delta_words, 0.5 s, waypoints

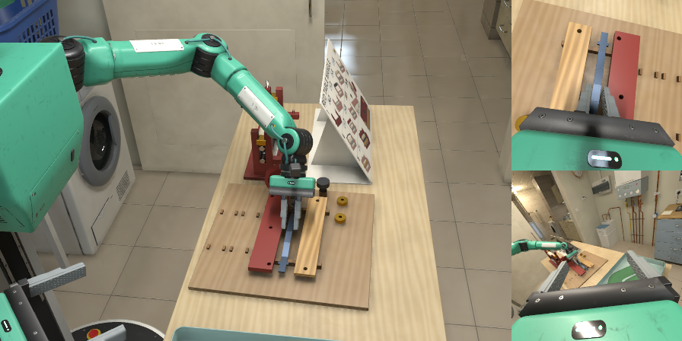R -244 539 459, 78 16 60, 59 11 -80, 110. L 25 930 1016, -11 82 -56, -98 0 20, 20. Base. Camera 984, -4 60 80, 100 7 0

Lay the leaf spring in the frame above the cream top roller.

R right 0 tipaway 0 L up 4 ccw 1 close 20 B500499500
